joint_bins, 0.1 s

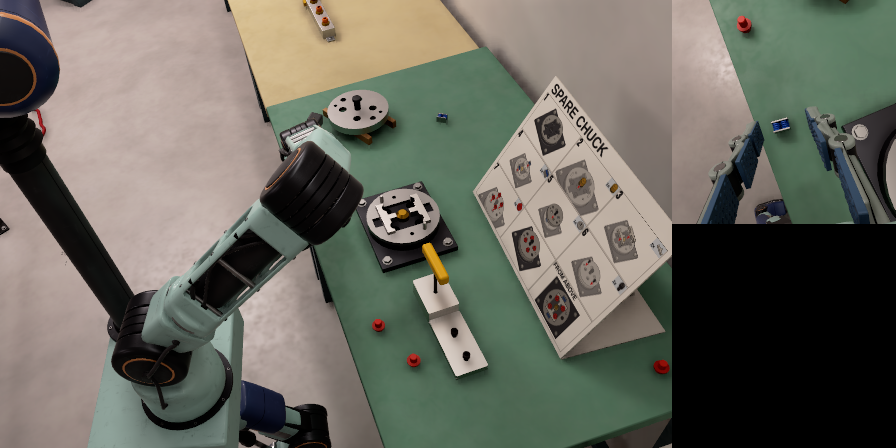R joints 6 45 74 125 115 -25 15, 255 450 80, -3 51 -86, 100 6 0, 50. Torso joints 330. Base. Camera 353 -500 1015, -5 66 -75, 99 -6 -12

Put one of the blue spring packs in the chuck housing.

124 127 124 129 125 131 132 93 128 128 128 128
